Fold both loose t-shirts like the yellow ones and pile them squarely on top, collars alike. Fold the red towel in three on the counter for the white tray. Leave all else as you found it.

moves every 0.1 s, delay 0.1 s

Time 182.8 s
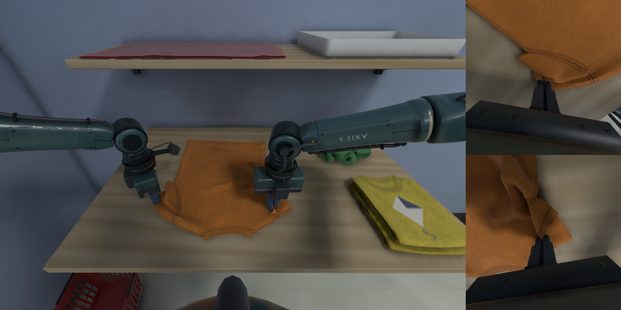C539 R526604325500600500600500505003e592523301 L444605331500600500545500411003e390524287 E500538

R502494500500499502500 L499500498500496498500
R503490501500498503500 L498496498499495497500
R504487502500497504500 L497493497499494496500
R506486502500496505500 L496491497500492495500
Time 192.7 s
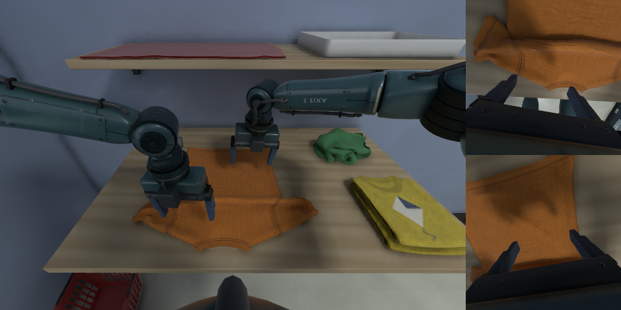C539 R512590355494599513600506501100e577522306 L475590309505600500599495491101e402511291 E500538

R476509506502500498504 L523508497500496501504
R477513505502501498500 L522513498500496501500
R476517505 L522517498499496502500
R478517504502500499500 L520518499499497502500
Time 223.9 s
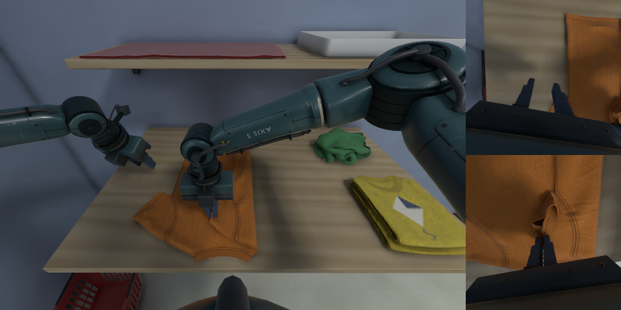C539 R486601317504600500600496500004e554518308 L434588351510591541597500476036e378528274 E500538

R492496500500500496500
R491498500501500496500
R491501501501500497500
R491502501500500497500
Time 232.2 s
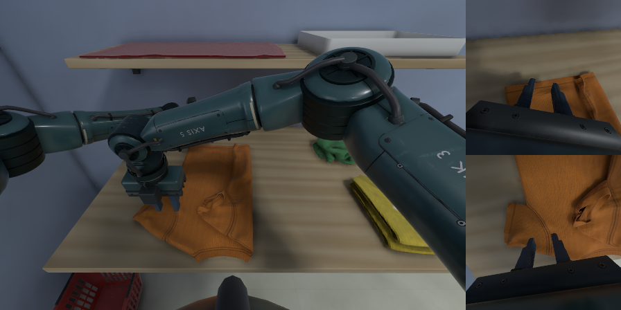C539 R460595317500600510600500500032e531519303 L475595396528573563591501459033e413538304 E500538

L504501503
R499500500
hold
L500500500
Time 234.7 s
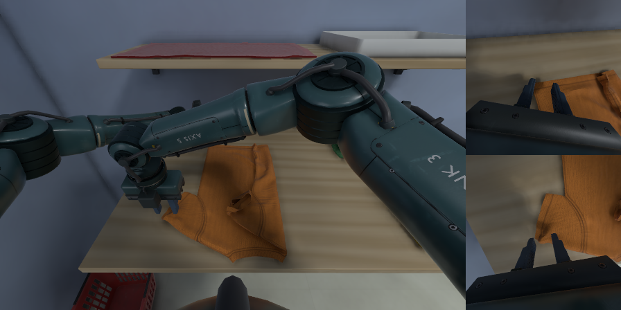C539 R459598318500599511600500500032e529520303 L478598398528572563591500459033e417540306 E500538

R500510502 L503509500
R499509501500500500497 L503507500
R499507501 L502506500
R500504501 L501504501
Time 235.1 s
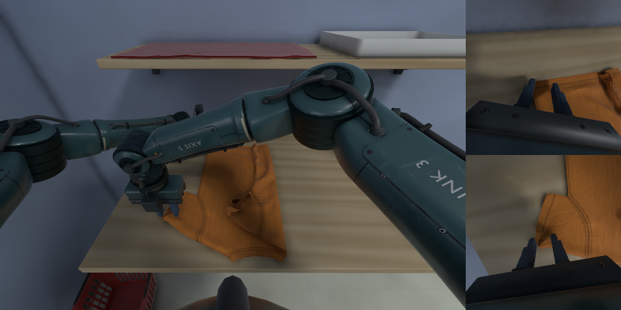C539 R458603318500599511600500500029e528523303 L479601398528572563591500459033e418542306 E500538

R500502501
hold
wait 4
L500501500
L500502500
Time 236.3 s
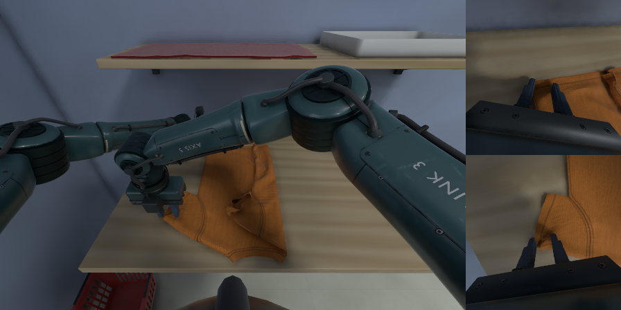C539 R458603319500599511600500500029e528524303 L479603398528572563591500459033e419544306 E500538

L500504500500500500497
L500504499500500500509
L500504499500500500497
L501504499
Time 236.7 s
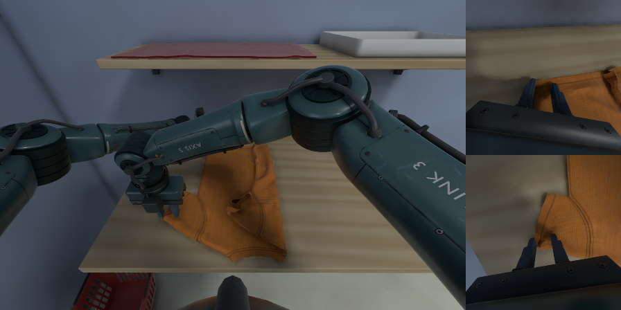C539 R458603319500599511600500500029e528524304 L479604398528572564591500459032e419544306 E500538

L501505499499500500492
L502505499
L501505499499500501497
L502505498
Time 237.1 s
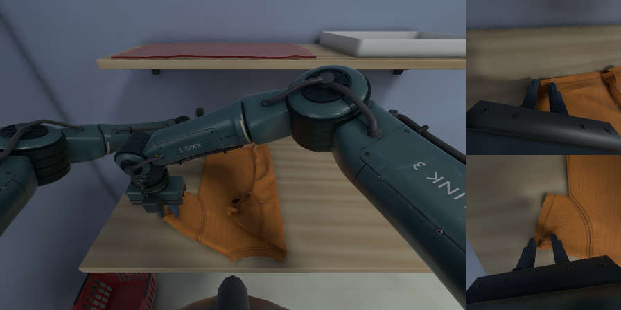C539 R458603319500599511600500500029e528524304 L480604398529571564591500459022e419544307 E500538

L502505498499500500496
L502505498
L502505498499500500495
hold
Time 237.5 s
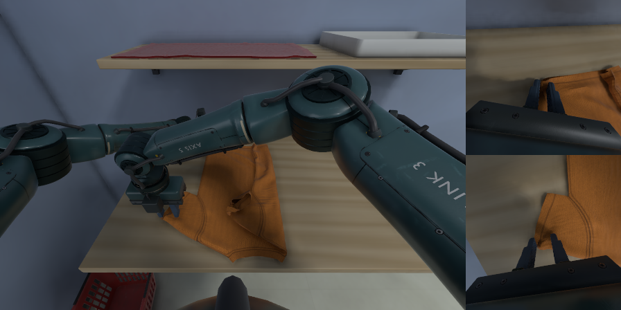C539 R458603319500599511600500500029e528524304 L481604398529571564591500459015e419544307 E500538

L502505499499500501497
L502505498
L502505498499500500497
L502505498499500500500
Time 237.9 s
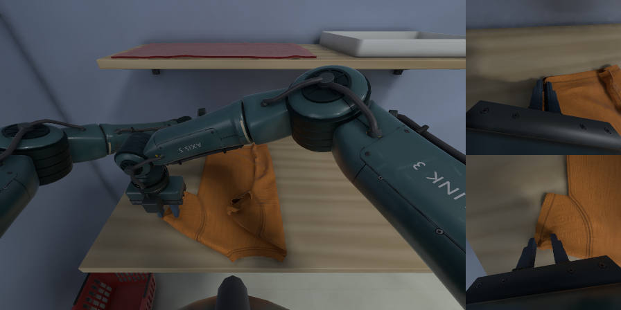C539 R458603319500599511600500500029e528524304 L482604397528571564591500459006e419544307 E500538

hold
L502505498
hold
L502505499
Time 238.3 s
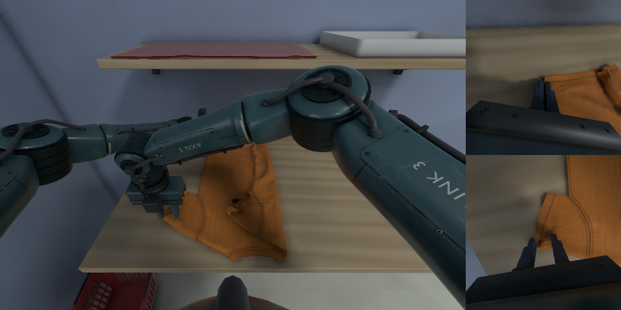C539 R458603319500599511600500500029e528524304 L482604397528571564591500460002e419544307 E500538

hold
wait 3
R500501500
R500502500
R500503500
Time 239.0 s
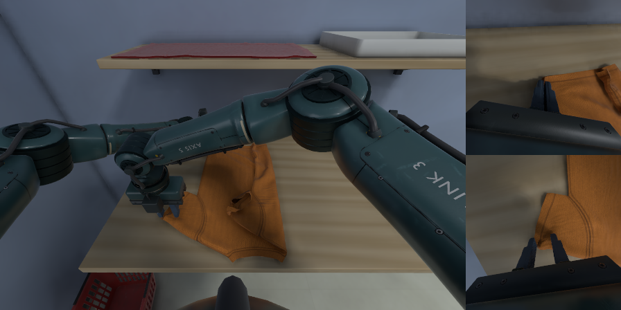C539 R458604319500599511600500500029e528524304 L482604397528571564591500459002e420544307 E500538

R500504500
R500504500
R500504501
R500504501
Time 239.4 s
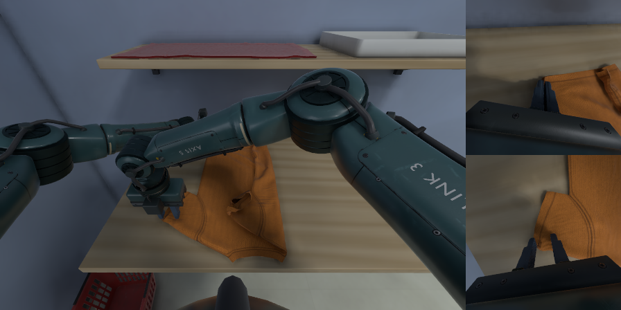C539 R458605319500599511600500500029e528525304 L482604397528571564591500459002e420544307 E500538

R500504500
R501504500500500500495
hold
R502503500500500500494
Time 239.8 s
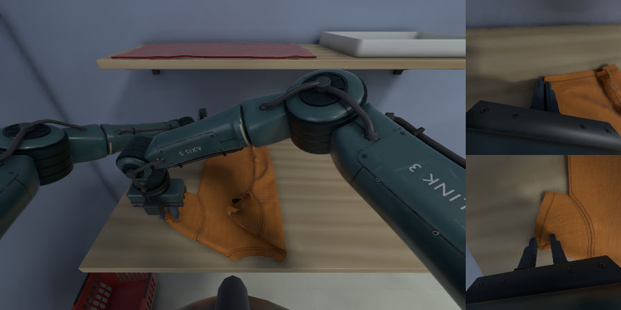C539 R458605319500599511600500500024e528525304 L482604397528571564591500459002e420544307 E500538

R502503500
R503503501499500500496
hold
R503503500500500500496
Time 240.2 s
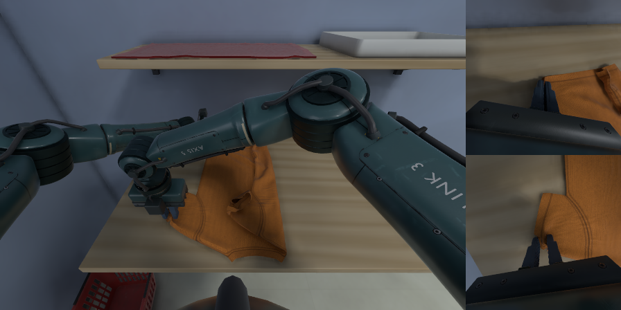C539 R459605319500599510600500500015e529525304 L482604397528571564591500459002e420544307 E500538

R503504500
R503504500500500500497
R504503500
R503503500500500500497
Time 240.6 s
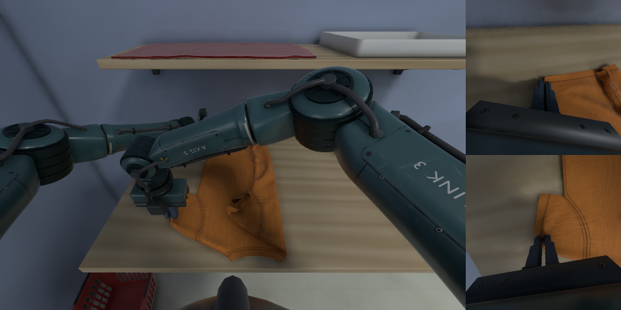C539 R460605319500599511600500500007e529524304 L482604397528571564591500459002e420544307 E500538

R503503501
R502504501
R503504500
R503503500
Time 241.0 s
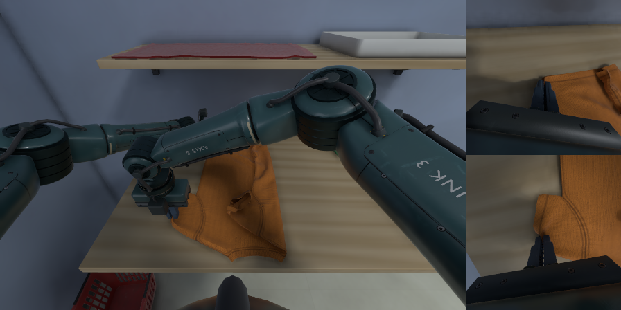C539 R461605319500599511600500500004e530524305 L482604397528571564591500459002e420544307 E500538

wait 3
R501504500
hold
hold
R502500500499500500500 L501504499
R504496500499500501500 L501502499
R505491501499500502500 L501500499
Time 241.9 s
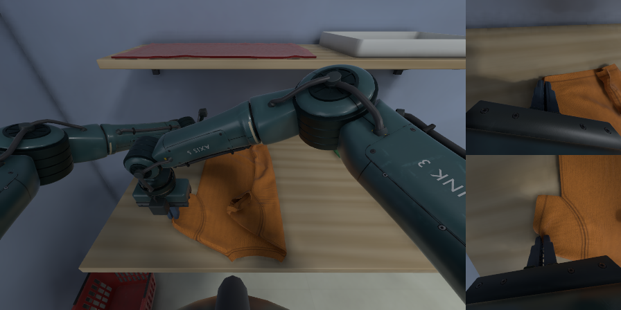C539 R461605319500599511600500500004e531524305 L482604397528571564591500459002e420544307 E500538

R506485501499500503500 L502497499499499500500
R508482501499499504500 L502495500
R510481501499500505500 L503494501
R512483500499500505500 L503494501
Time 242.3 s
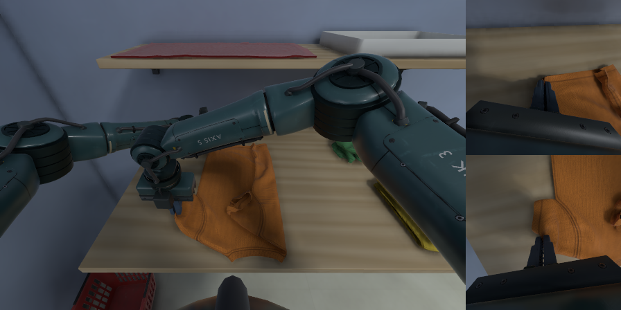C539 R464599319495599509600505500004e537521306 L483603396528572564592500460002e420543307 E500538

R513485500499500504500 L503494500499499501500
R514487500499500504500 L504495500
R516489501499500505500 L504496500500499501500
R518490501498499505500 L504497501500499501500
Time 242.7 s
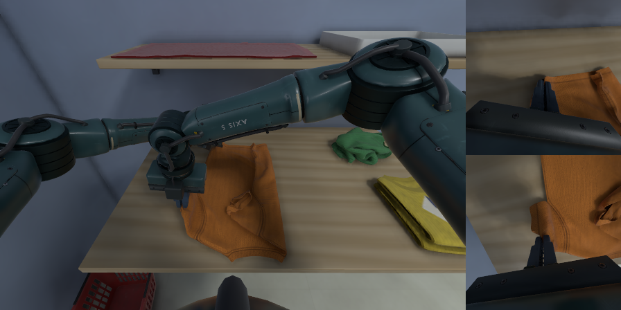C539 R470593319489599508599511500004e547517307 L484600397527573563592500461002e421542307 E500538

R519490500498499505500 L505496500500499502500
R520491500498500505500 L506496500500498502500
R521492500498500505500 L507497500500498502500
R521494500498500504500 L506499501500498503500
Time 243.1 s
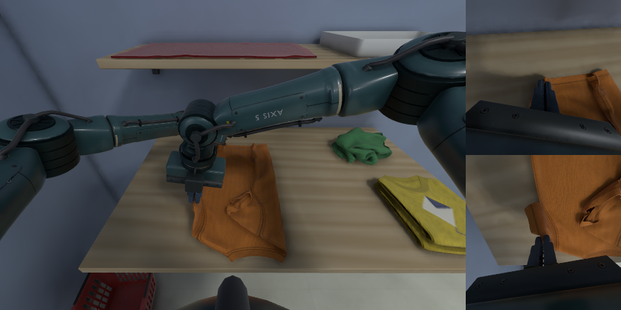C539 R478588319481598505598519500004e560516307 L487599397524573564593502463002e424541308 E500538

R521496500499500505500e528500496 L506499501501498503500
R521498500499500505500e530501495 L506499500501498503500
R521499500499499505500e528505495 L505499500500498502500
R519502500498499505500e528508495 L505500500500498502500
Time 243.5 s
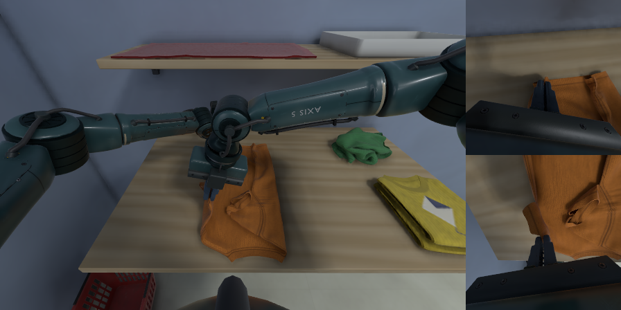C539 R487586319474596504596526500004e573516305 L489598397519574565594506466002e428540309 E500538

R519505501498500506500e528509494 L505501500500498502500
R519507500498500506500 L506501500500497503500
R520509500499500506500 L505501501500497503500
R519510500499500506500 L504502501500497503500
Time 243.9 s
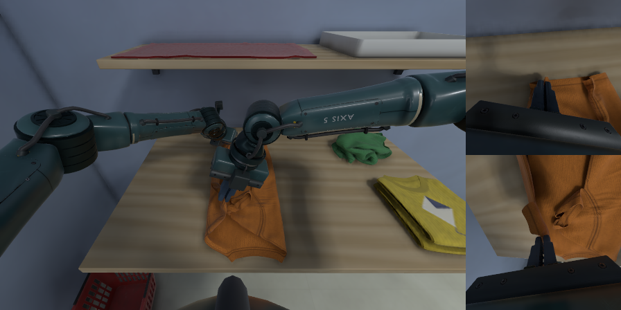C539 R495588319466594501594534500004e585520303 L491598397514574565595510469002e432540309 E500538

R519511500499499505500 L504502500500497503500
R519511500499499505500 L505502500500497503500
R519511500500500506500 L504502500499496502500
R518510500500500506500 L504503500499496502500
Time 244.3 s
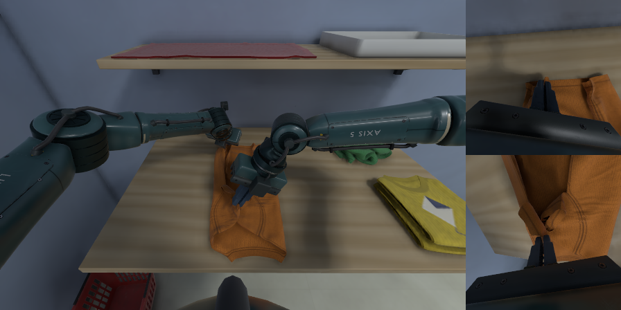C539 R503593319458591499591542500004e596526299 L493599397508575566595514473002e437540310 E500538

R518510500500500506500 L504503500500497503500
R519510500500500506500 L504503500500497503500
R519510500500500506500 L504503500500496503500
R517509500500500505500 L504503500500497503500
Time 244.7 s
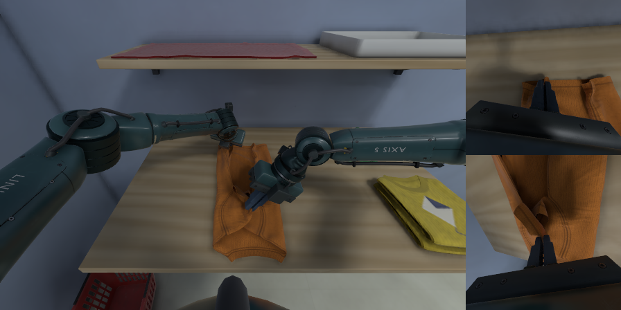C539 R511597319449586499586551500004e607532293 L495600397502576565596517478002e442541310 E500538

R513507500500500504500 L503503500500497502500
R510506500500500503500 L502502500500498501500
R507504500500500502500 L501502500500499501500
R504502500 L500501500500499501500
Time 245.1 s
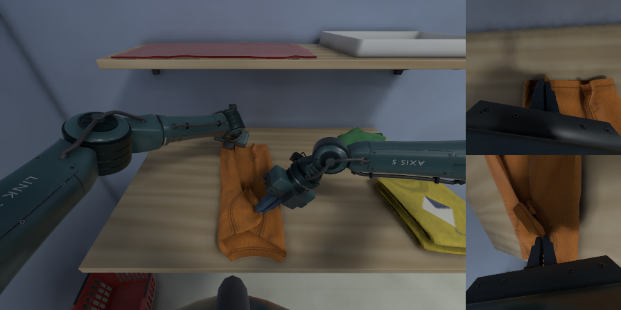C539 R517600319444583499583556500004e613537287 L496601397497576565596520482002e446541310 E500538

hold
hold
L502499500
R501500500 L505498500
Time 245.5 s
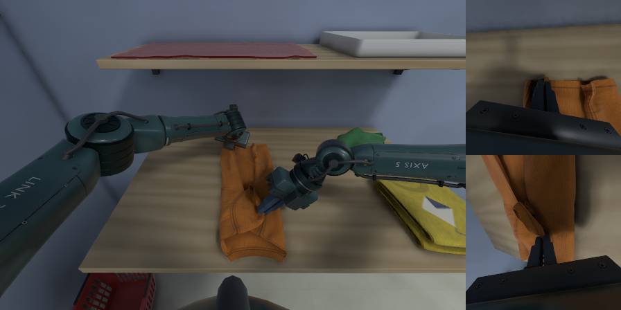C539 R518601319443582500582557500004e614537286 L496601397495576565596521483002e447542310 E500538

L507498501
R501499500 L508498501
R501499500500500499500 L508498500501500500500
R501499500500500497506 L507498500501501499510
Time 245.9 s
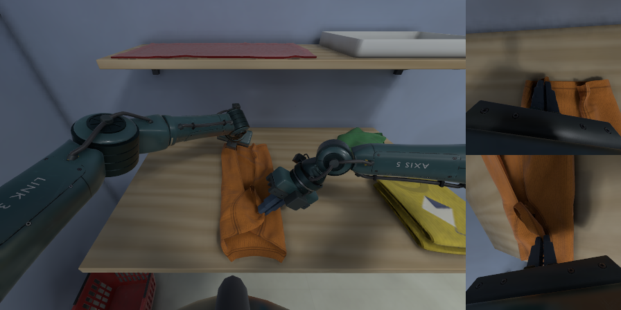C539 R518600319443582499582557500004e614537286 L499600397496576565596521483002e449542310 E500538

R501500500500500495500e493490506 L504499500500501498507
R500500500500500492523 L501500500500500497518
R500500500500500489500 L500500500500500495500
R500500500500500487529 L501501500500500494518
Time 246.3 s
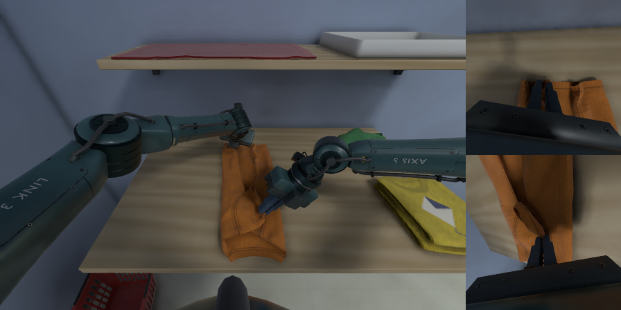C539 R518601319450586500586550500004e612534288 L501600397498575566597518482011e450542310 E500538

R500500500500500487500 L502501500500500494500
R502500500500500489519 L504501500500499495500e498499500
R508500500500500491500 L508500500500498495500e504499500
R513501500500500493500 L514500499500498496500e510500499
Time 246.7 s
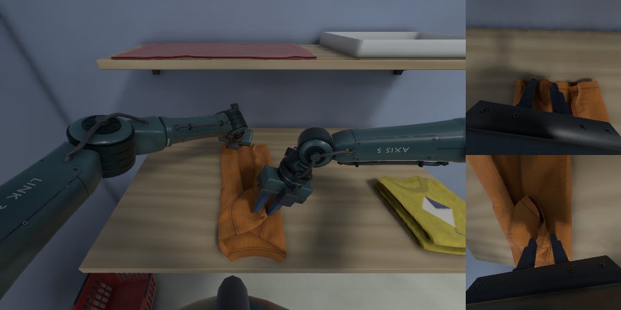C539 R519600319466594500594534500032e605529293 L502600397504575566598510483029e447542310 E500538

R516501500500500494500 L516500499500498497500
R517501500500500495503 L517501498500498497500
R514500500500500495500 L512500498500499497500
R509497499500500494509 L507497496500501498503
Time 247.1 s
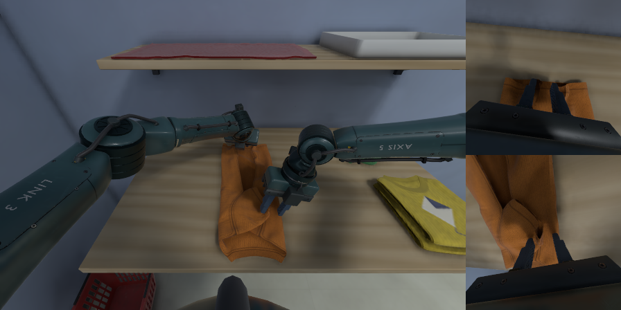C539 R525601319475597500597525500036e606527292 L508601397506575566599505486029e452543310 E500538

R505489498500500494500 L502488490499505498500
R502481497500500495509 L499480484498507498500
R500482496500500495500 L496480481497508498500
R499489496500500495508 L494486480496509500500
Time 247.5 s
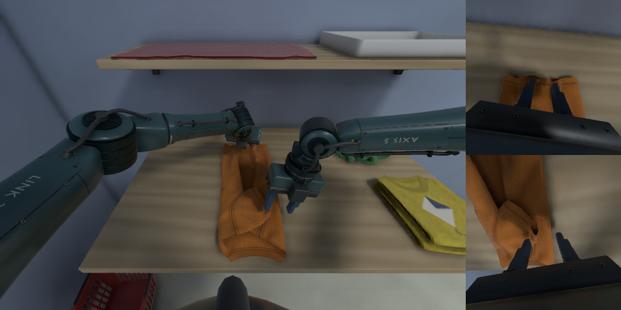C539 R528597318483598500598517500054e605523292 L510596393512575565598501480032e447540310 E500538

R497495496500500496500 L491491481496510503500
R495497496500500497507e490492504 L487493482496511505503
R492498496500500497500e487492506 L482495481495512507500
R490499496500500497508e487494507 L479495482495512509500
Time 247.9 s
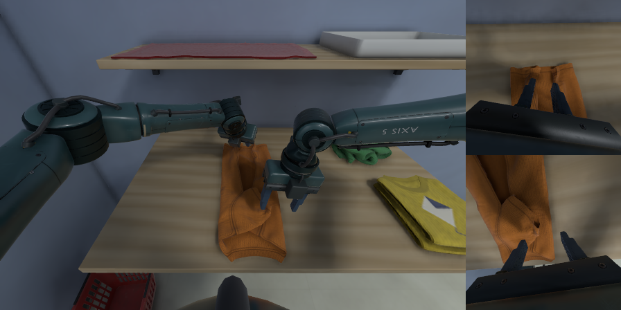C539 R527593316489599500599511500069e602520293 L506591385518579558594503466035e435535310 E500538

R489499495e486495507 L477496482495513510500
R488499495500500498507e487495507 L475497483494514510500
R487499495500500498500 L475497483494514510500
R488499496500500498505 L476497483495514510503
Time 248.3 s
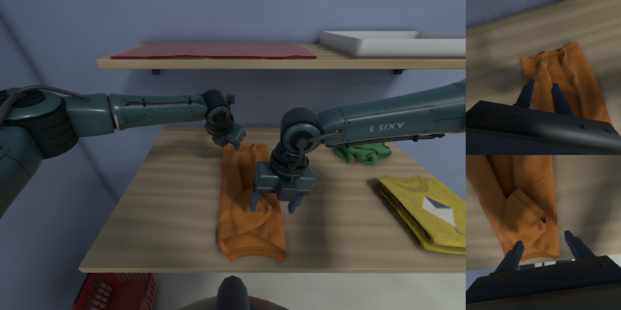C539 R522593314493600500600507500084e596517296 L496589377517586548585512448035e426531308 E500538

R489500496500500498500 L479499484496514509500e484491494
R490500496500500498504 L481500486496514508500
R491500497 L483499487497514507500
R493500497500500499504 L486500487497514506500
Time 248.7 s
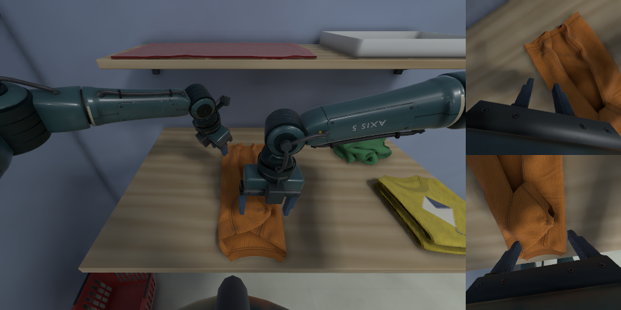C539 R517592313496600500600504500093e590516299 L487588370515591539570518431038e419528305 E500538

R494501497 L488501487497514505500
R494502497500500499504 L488501488496514504503
R494503498 L489501489496514503500
R494503498500500499503 L490500490496515502500
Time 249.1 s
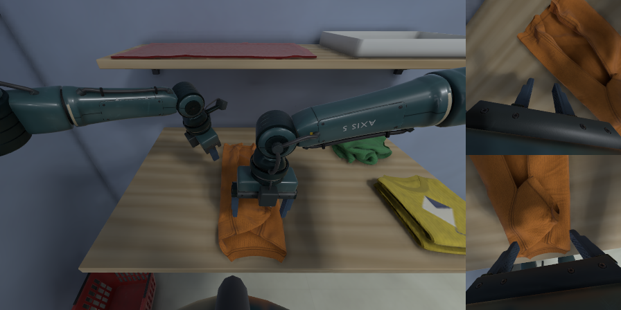C539 R515593311497600500600503500101e587515301 L481589364515594531552519417041e413528303 E500538

R494503498500500499500 L490501490495515502500
R495504498 L491502490495515501500
R496504498500500499500 L493502492496514501500
R496504498 L495501493497512501500
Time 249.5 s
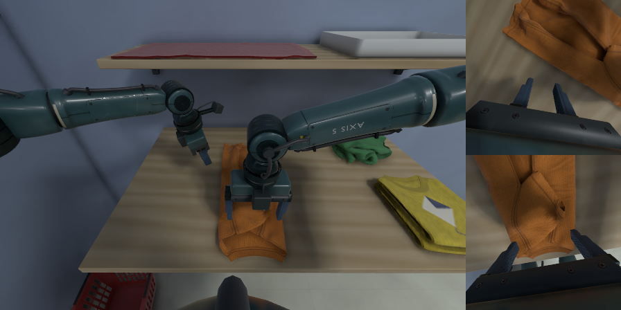C539 R512594311499600500600501500104e584516302 L477589360519596521532514406041e409530301 E500538

R497503499 L496502495498509500500
R499502499499500500503 L497502497498506500500
L499501499499503500500
R500500500500500500500
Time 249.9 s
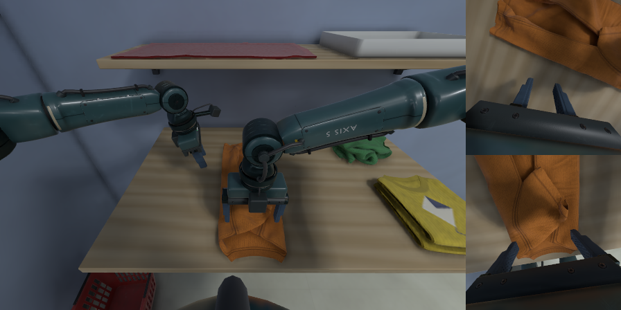C539 R511595310499600500600501500106e582516303 L475590358521597514518510402041e407531301 E500538

hold
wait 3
R500501500
R500503500
R500506501
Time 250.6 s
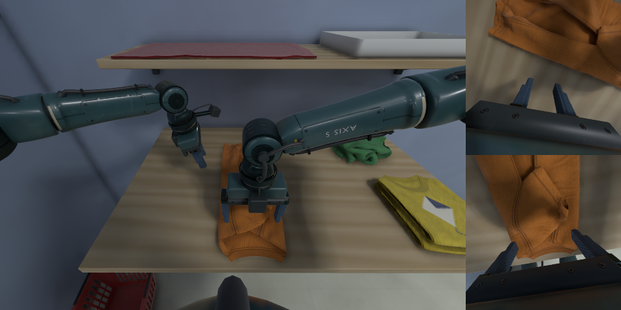C539 R511596310499600500600501500107e582516303 L476590357521597514517510402041e407531301 E500538

R500508501
R499509501
R499509502
R500509502
